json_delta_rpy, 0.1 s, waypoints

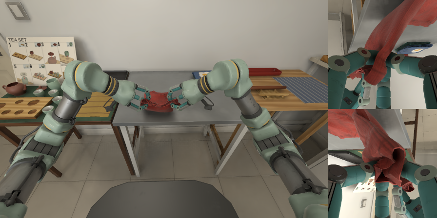R 537 -47 146, 38 62 -68, -69 68 24, 2, tips 0 -10 144, 8 4 143, -7 4 143. L 538 57 146, 37 -63 -68, 70 67 -24, 2, tips 0 10 143, 9 -3 143, -7 -2 142. Base. Camera 110 -2 485, 74 -2 -67, -3 -100 0

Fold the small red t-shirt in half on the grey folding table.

{"right": {"position": {"x": 0.4, "y": 1.1, "z": 11.2}, "rotation": {"roll": 0.1, "pitch": 5.6, "yaw": 0.0}, "grip": 0.13, "thumb": {"thumb_x": 0.0, "thumb_y": 19.8, "thumb_z": -12.6}, "index": {"index_x": -25.5, "index_y": -13.4, "index_z": -20.6}, "middle": {"middle_x": 25.1, "middle_y": -14.2, "middle_z": -20.7}}, "left": {"position": {"x": 0.4, "y": 1.1, "z": 12.2}, "rotation": {"roll": 0.1, "pitch": 5.6, "yaw": 0.0}, "grip": 0.12, "thumb": {"thumb_x": 0.0, "thumb_y": -18.6, "thumb_z": -12.1}, "index": {"index_x": -26.7, "index_y": 13.1, "index_z": -21.3}, "middle": {"middle_x": 25.3, "middle_y": 12.1, "middle_z": -20.2}}, "base": {"forward": -0.1, "left": 0.0, "turn_left": 0.0}}
